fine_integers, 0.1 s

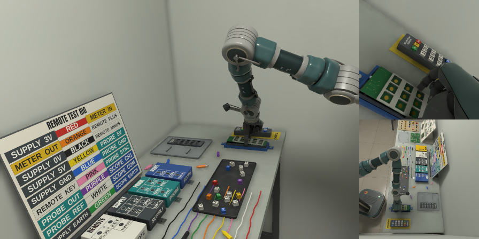R -48 -555 34, 2 -11 -99, -96 -28 1, 33, tips 16 12 124, 15 77 125, 7 44 66, -10 42 58, -22 41 53. Base. Camera 1039 26 561, -70 -64 -32, -64 76 -10
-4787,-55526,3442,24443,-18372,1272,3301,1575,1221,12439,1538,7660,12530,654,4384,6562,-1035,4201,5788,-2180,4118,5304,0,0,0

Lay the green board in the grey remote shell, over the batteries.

-4807,-55487,3438,24455,-18380,1265,1798,1577,1520,12439,1539,7259,12530,652,4385,6552,-1007,4175,5798,-2123,4073,5310,5,10,-3
